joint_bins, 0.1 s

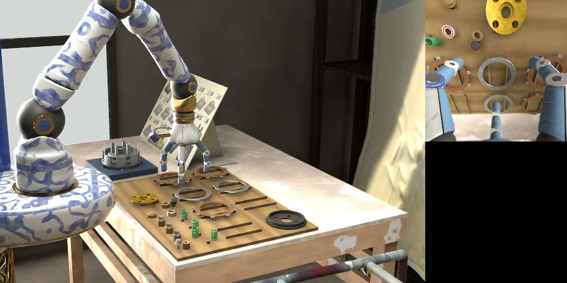R joints -9 29 17 117 -13 36 -40, 434 161 89, 0 1 -100, 26 96 1, 125, tips 0 -71 147, 62 35 147, -61 35 147. Torso joints 531. Base. Camera 144 -1590 708, 20 94 -29, 98 -21 1

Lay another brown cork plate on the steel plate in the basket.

138 131 127 126 127 128 117 225 128 128 128 128 128 128 128 128 128 128 128 128 128
